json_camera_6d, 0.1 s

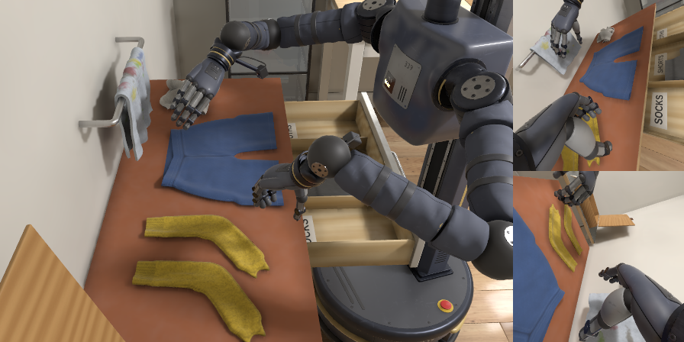R -160 -132 1159, -60 71 37, -4 43 -90, 96, tips 15 -12 123, 21 106 124, 4 106 125, -13 107 122, -28 104 102. L 57 73 1017, 0 77 64, 72 44 -53, 55, tips 15 -11 125, 21 -82 125, 4 -82 125, -13 -82 122, -27 -85 109. Base. Camera 1550, 0 -77 -63
{"right": {"position": [-0.160, -0.132, 1.159], "rotation": [0.802, 0.553, 0.226, -0.043, 0.430, -0.902], "gripper": 0.096, "thumb": [0.015, -0.012, 0.123], "index": [0.021, 0.106, 0.124], "middle": [0.004, 0.106, 0.125], "ring": [-0.013, 0.107, 0.122], "little": [-0.028, 0.104, 0.102]}, "left": {"position": [0.057, 0.073, 1.017], "rotation": [0.695, -0.458, 0.555, 0.719, 0.445, -0.534], "gripper": 0.055, "thumb": [0.015, -0.011, 0.125], "index": [0.021, -0.082, 0.125], "middle": [0.004, -0.082, 0.125], "ring": [-0.013, -0.082, 0.122], "little": [-0.027, -0.085, 0.109]}, "base": [0.000, 0.000, 0.000]}

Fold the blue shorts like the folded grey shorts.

{"right": {"position": [-0.130, -0.127, 1.184], "rotation": [0.911, 0.410, 0.044, -0.170, 0.472, -0.865], "gripper": 0.096, "thumb": [0.015, -0.012, 0.123], "index": [0.021, 0.106, 0.124], "middle": [0.004, 0.106, 0.125], "ring": [-0.013, 0.107, 0.122], "little": [-0.028, 0.104, 0.102]}, "left": {"position": [0.057, 0.073, 1.017], "rotation": [0.695, -0.458, 0.555, 0.719, 0.445, -0.534], "gripper": 0.055, "thumb": [0.015, -0.011, 0.125], "index": [0.021, -0.082, 0.125], "middle": [0.004, -0.082, 0.125], "ring": [-0.013, -0.082, 0.122], "little": [-0.027, -0.084, 0.109]}, "base": [0.000, 0.000, 0.000]}
